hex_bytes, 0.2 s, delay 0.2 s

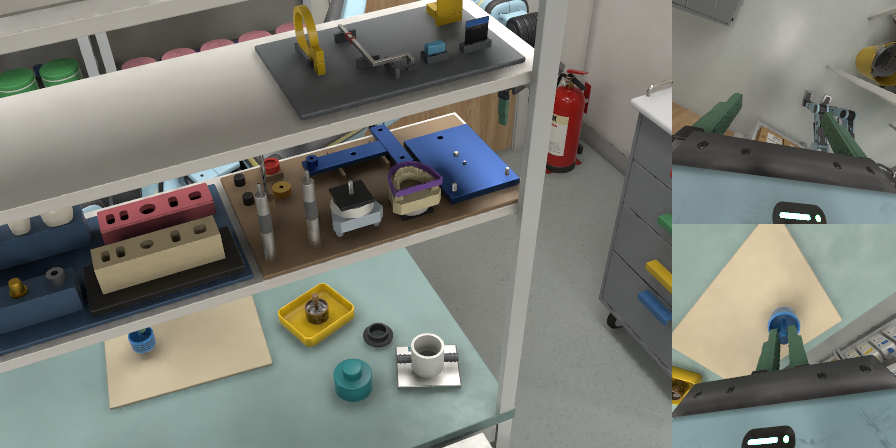R -470 1073 1003, 0 100 0, -99 0 17, 13. L 373 996 1579, 0 100 0, -72 0 -69, 110. Base. Camera 1161, -5 64 76, 100 7 0

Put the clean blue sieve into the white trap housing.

8655BC7B6800800800FFF800800800800800800000800800800
